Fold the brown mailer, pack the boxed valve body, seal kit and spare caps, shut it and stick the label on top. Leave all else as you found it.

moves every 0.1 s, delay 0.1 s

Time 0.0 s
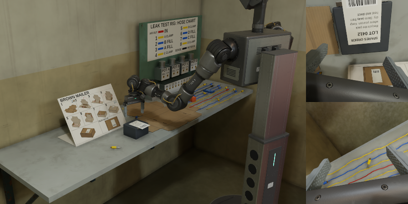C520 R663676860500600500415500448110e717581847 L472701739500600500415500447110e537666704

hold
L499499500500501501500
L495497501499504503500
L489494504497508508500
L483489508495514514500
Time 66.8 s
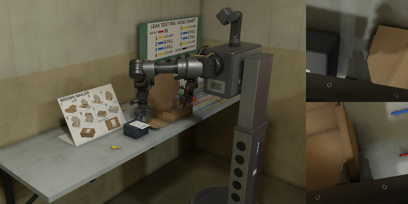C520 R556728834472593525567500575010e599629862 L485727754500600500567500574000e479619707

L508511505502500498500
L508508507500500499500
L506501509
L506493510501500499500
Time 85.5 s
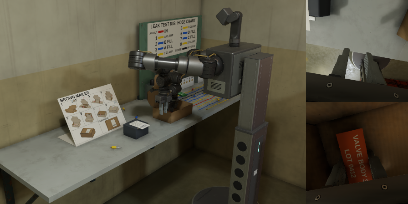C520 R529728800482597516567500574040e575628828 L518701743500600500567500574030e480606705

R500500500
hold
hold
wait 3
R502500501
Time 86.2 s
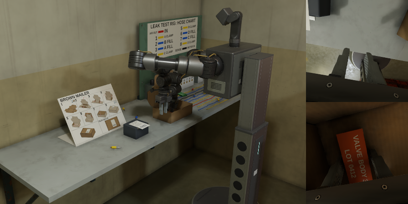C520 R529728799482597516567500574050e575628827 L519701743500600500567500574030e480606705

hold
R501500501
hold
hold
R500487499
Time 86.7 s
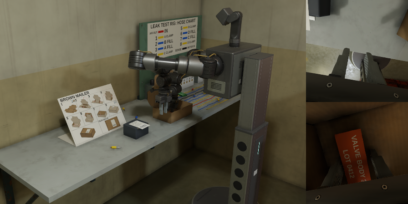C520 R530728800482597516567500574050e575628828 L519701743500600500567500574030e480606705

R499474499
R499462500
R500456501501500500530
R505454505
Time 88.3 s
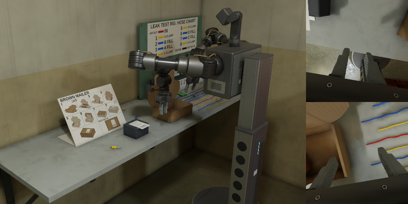C520 R571694843479596519567500574080e616596873 L518701743500600500567500574030e480606705

R537496551
R536496551501500500500
R535496552502501501500
R534496552
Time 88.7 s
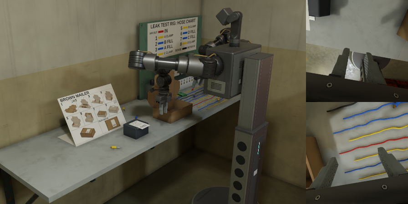C520 R588692866478595520568500574080e646598884 L519701743500600500567500574030e480606705

R533497554
R532497554501500501500
R532498554
R531498553501501501500e541505493
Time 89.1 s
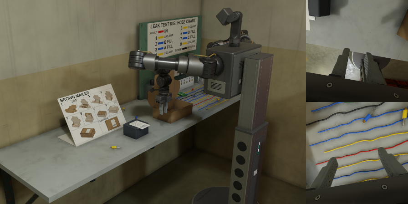C520 R602690889477595522568500573080e674602885 L519701743500600500567500574030e480606705

R530498554e532503493
R528499556502501501500e524504494
R526501557e515504496
R523501558e504502499
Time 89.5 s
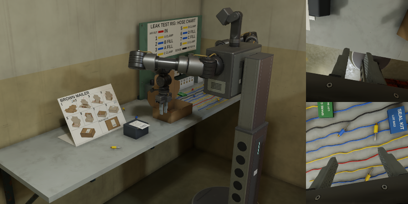C520 R615690913475594523569500572080e688604882 L519701743500600500567500574030e480606705

R520502559501500501500e494502502
R519503559
R517503554502501501500
R511501534
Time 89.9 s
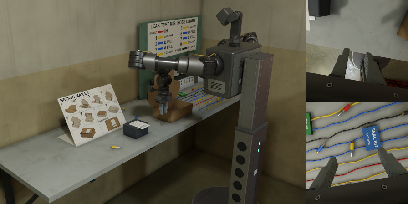C520 R625691938474594523569501573080e686605882 L519700743500600500567500574030e480606705

R503500512
hold
hold
hold
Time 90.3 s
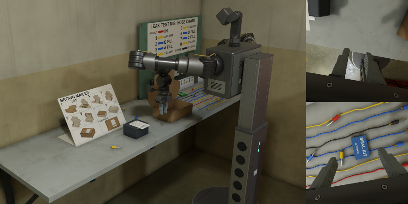C520 R628691947474593525569500572080e682606883 L519700743500600500567500574030e480606705

hold
L500500501
R499500500 L501500502
hold
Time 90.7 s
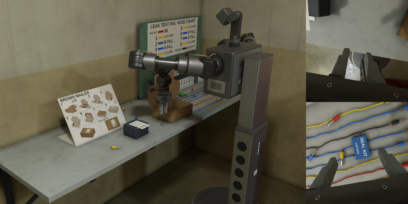C520 R628691947474593525570500572080e683606883 L519701743500600500567500574030e480606705

hold
hold
R500502499 L500502499
R500509499e499508500 L500508499e500509499
R500517500e499517500 L500517500e500517500
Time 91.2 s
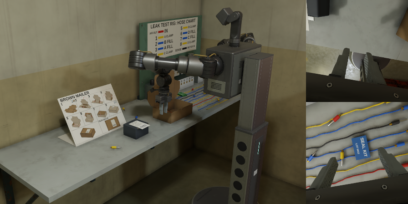C520 R627692947474593525570500572080e682607883 L519701743500600500567500574030e480606705

R500523500e499523500 L500523500e500523500
R499524501e499523500 L499524501e500524500
R500522500e499522500 L500522500e500522500
R500515500e500517500 L500515500e500515500
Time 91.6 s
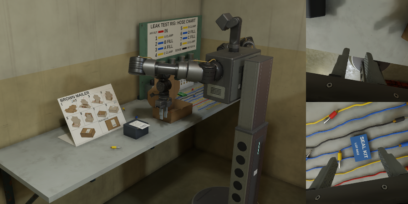C520 R627701947474593525570500572080e682615884 L519710743500600500567500574030e480615705

R501507499e499508500
Re500502500 L500501500
hold
hold
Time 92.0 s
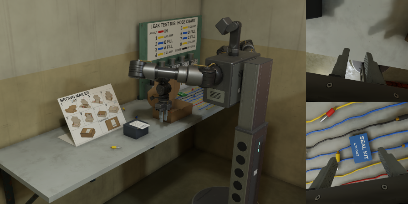C520 R627705947474593525569500572080e682620883 L519714744500600500567500574030e480619705

hold
R501507501
R502514501500500499500
R501521501
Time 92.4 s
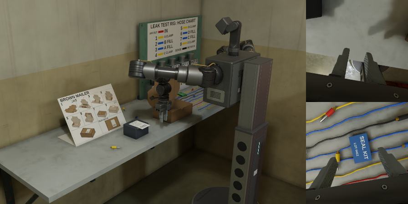C520 R627706947474593525570500572080e682620884 L519714743500600500567500574030e480619705

R499523501
R500515500
hold
R500500499
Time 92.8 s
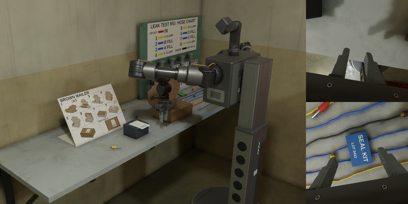C520 R627714948475593525570499572080e680624884 L519714744500600500567500574030e480619705

hold
R500502500
R501516503
R501530504499499500500
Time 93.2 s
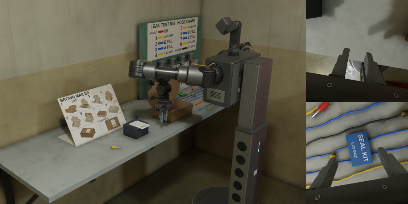C520 R628715947475593525570499572080e680625884 L519714743500600500567500574030e480619705

R499533505
R497525506 L500500500
R497516504
R498507501
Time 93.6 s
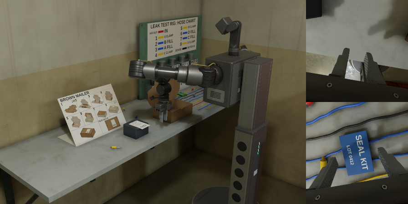C520 R627727950475594524569500573080e673632885 L519714744500600500567500574030e480619705

R499504501
R499504501501500500469
R499503501
hold
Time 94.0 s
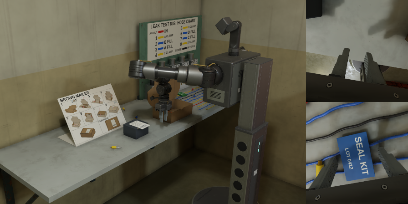C520 R626730950475594525569500572080e671634885 L519714743500600500567500574030e480619705

hold
hold
hold
R500500499500500500492
hold
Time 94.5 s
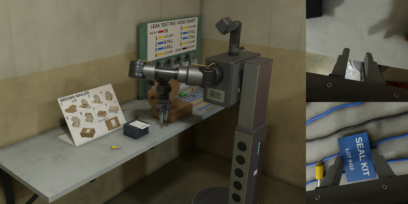C520 R626730951475593525569500573054e671634885 L519714743500600500567500574030e480619705

R500500500500500500504
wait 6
R501499500
hold
hold
hold
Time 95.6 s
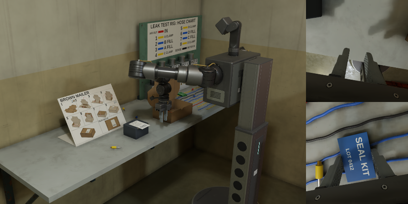C520 R627730950475593525569500573054e672634885 L519714743500600500567500574030e480619705

R500487500
R500473500
R501460499
R500455497
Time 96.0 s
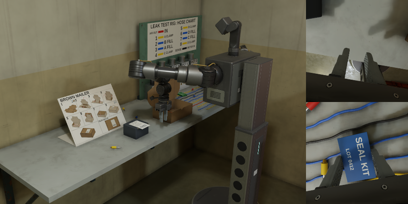C520 R627722951475593525569499572054e674631885 L519714744500600500567500574030e480619705

R497458487
R493466474
R489477458e526483493
R486486445
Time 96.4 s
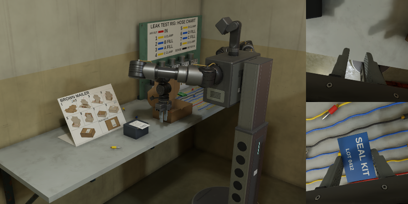C520 R625706943474593525569499572054e682621884 L519714743500600500567500574030e480619705

R483491439
R480493439499499500500
R476495440
R474497442
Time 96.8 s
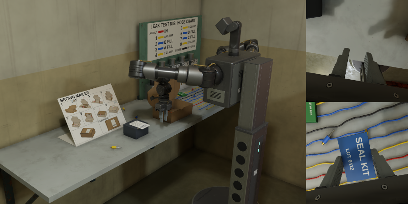C520 R617702917475593525569499573054e690618881 L519714743500600500567500574030e480619705

R472498443e479491505
R469498442e468489507
R468498442500499500500e458489507
R468499443
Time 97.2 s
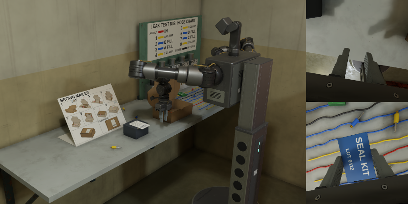C520 R604700892474593525568499573054e681615883 L519714743500600500567500574030e480619705

R468499445
R467499446499499500500
R465500445e428488494
R464500447e423487486
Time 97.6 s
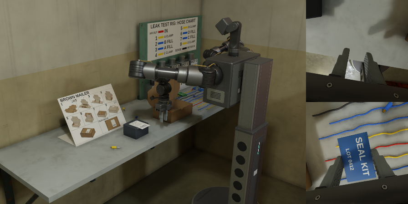C520 R590700868474593524567500574054e657611885 L519714744500600500567500574030e480619705

R463500447e422489479
R463501447e425493472
R462501448e428495466
R460502451500499500500e433487458
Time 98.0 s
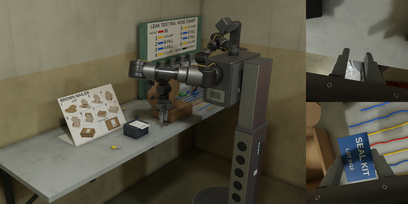C520 R574701845474594524567499574054e623606876 L519714743500600500567500574030e480619705

R457504454e441489456
R454505457e449499456
R453506458e456505458
R455506461e462508460
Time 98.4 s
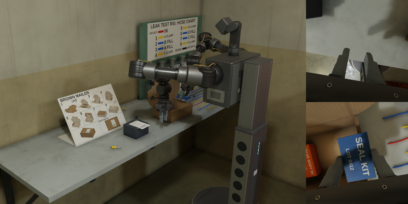C520 R555703826474594524567499574054e597604857 L519714743500600500567500574030e480619705

R472504476500499501500
hold
hold
R502499502
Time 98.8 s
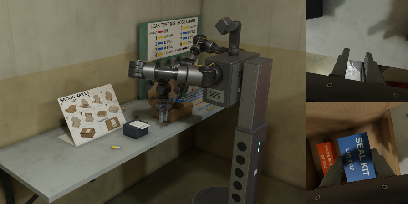C520 R545704817474593524566499575054e586606846 L518714743500600500567500574030e480619705

hold
hold
R499516499
R499532500
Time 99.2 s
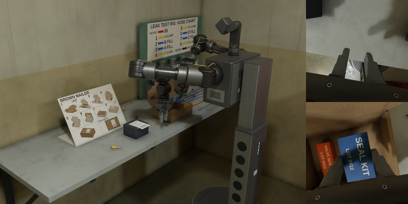C520 R545704817473593524566500575054e586606846 L519714743500600500567500574030e480619705

R500538501
R500534500
R501533499
R501530499e496523497
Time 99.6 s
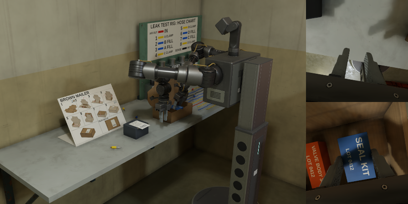C520 R545720817474594524566499575054e584618846 L519714744500600500567500574030e480619705

R500520500
R500509500
R500505500
R501505500500500500512
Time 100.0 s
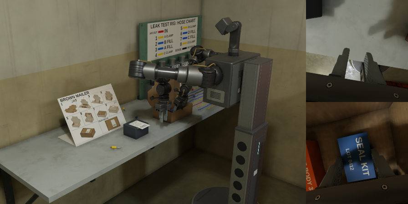C520 R545728817474593524566500575054e583626845 L519714743500600500567500574030e480619705

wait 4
R500500500
hold
hold
R501488500
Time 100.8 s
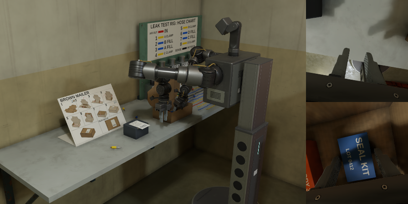C520 R545729817474593524566500575066e583627845 L519714743500600500567500574030e480619705

R501474501
R500462501
R501457500500500500513
R507456502500501500500
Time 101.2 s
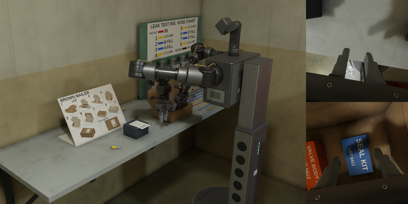C520 R545719817473593524566500575066e584619846 L519714743500600500567500574030e480619705

R515458505e512463506
R530470509500502500500e517469512
R544481515e522478518
R546489524500503499500e528486527
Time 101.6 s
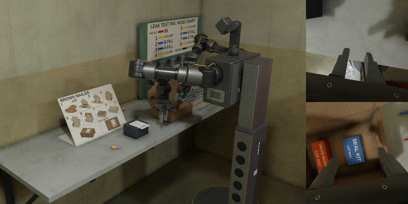C520 R552702819473593524567500574079e589604849 L519714743500600500567500574030e480619705

R543493534500504499500e535490533
R536497545e546497540
R529498551500503500500e555502543
R523499556500504500500e560505540
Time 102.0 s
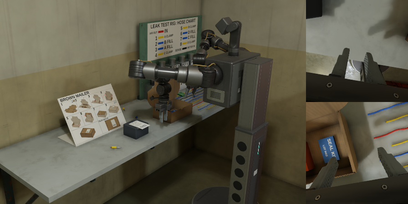C520 R570699833474593525570500571079e605600863 L519714743500600500567500574030e480619705

R518500558500503499500e562507535
R513501559500503499500e558509527
R509501560500503500500e554510521
R504502560500503500500e544510515
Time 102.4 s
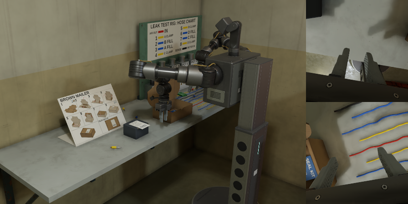C520 R578699858476594526574500568079e631603878 L519714743500600500567500574030e480619705

R501503560501503500500e533510510
R496504560501503500500e521510506
R490505560500503500500e510511504
R485506559500503500500e497508501
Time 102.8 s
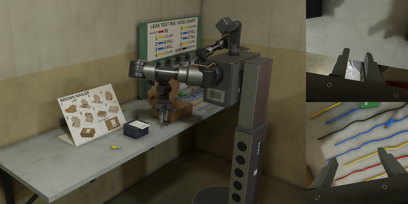C520 R579700885478594527576500564079e646607883 L519714743500600500567500574030e480619705

R481507557501503501500
R481510551501503501500
R483514544501503500500
R488525529
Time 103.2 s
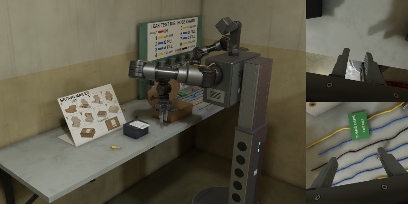C520 R572703909479594528579500561079e642612883 L519714743500600500567500574030e480619705

R493532514
R496522504
R498508499
hold
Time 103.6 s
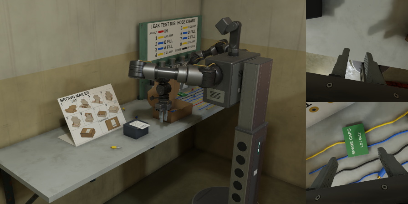C520 R569714918479594528580500560079e636620882 L519714744500600500567500574030e480619705

hold
hold
hold
R499516502500501500500
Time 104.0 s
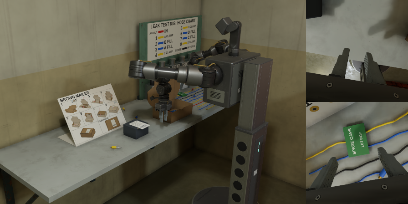C520 R569714918479593529580500560079e636620882 L519714743500600500567500574030e480619705

R499531504500502500500
R497534506500502500500
R496526507e494525497
R497516504e496518498
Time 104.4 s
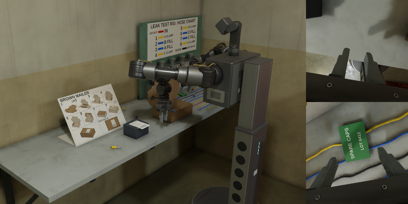C520 R568724919480594529581500558079e632628881 L519714743500600500567500574030e480619705

R499508502e498506498
R499505501
R499504501500500500469
hold
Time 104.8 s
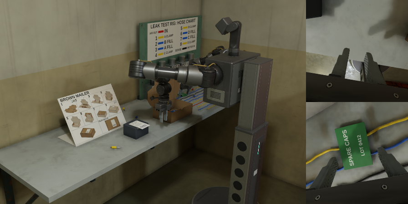C520 R567729921480593529582500558079e630633881 L519714743500600500567500574030e480619705

R500501500
hold
hold
hold
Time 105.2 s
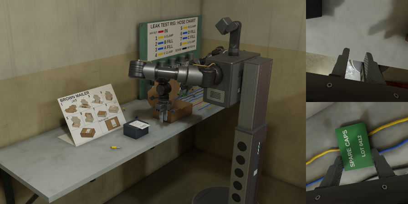C520 R567730921480593529582500558054e630633880 L519714743500600500567500574030e480619705

hold
hold
R500487500500500500490
R501474500
R501462500
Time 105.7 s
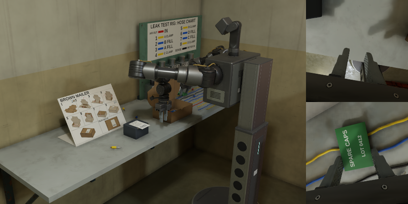C520 R567726921480593529582500558054e631632881 L519714744500600500567500574030e480619705

R501457498
R503458490
R508465479500499500500
R513476464500498500500
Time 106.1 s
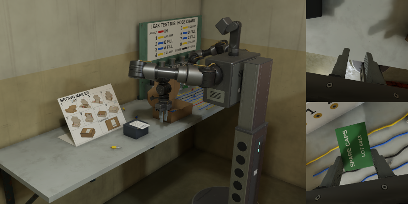C520 R568709918479593529581500558054e635621882 L519714743500600500567500574030e480619705

R518485451499497500500
R520491444499497500500e519486502
R519492442499497500500e513489501
R515494441499496499500e502491499
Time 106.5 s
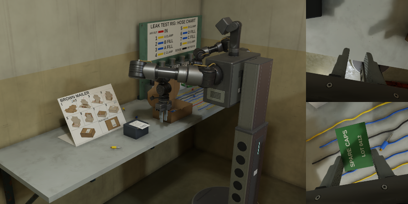C520 R576703897478593529579500561054e646614884 L519714743500600500567500574030e480619705

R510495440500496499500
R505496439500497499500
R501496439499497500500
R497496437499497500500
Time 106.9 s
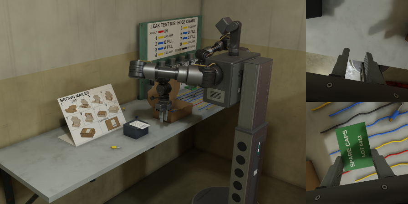C520 R579700871477593528576500565054e643610883 L519714743500600500567500574030e480619705

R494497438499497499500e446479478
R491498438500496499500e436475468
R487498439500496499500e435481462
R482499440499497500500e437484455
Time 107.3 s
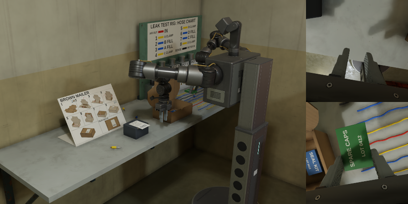C520 R577699845475593526572500569054e621602874 L519714744500600500567500574030e480619705

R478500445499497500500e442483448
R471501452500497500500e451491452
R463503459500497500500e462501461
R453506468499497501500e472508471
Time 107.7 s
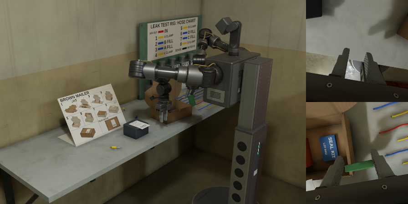C520 R565699822475593525569499572044e596596853 L519714743500600500567500574030e480619705

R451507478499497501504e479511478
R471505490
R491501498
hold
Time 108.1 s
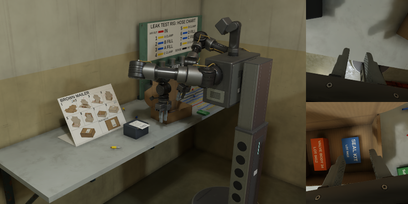C520 R550701814474594524567500574048e586600843 L518714743500600500567500574030e480619705

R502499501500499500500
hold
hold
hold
